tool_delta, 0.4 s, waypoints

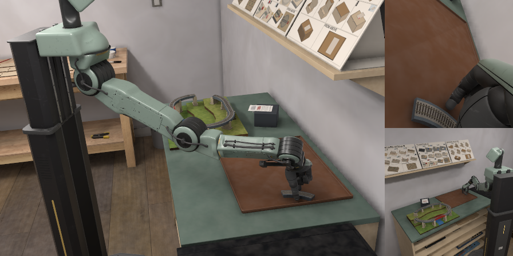R 321 851 1267, 14 99 -4, 36 -1 93, 24, tips 19 26 149, 20 86 150, 8 52 90, -13 48 80. Base. Camera 876, -3 42 91, 100 6 0

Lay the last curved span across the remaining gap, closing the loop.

R500500502500500500491t500506500i501491500m500500500r500500500 B500500500
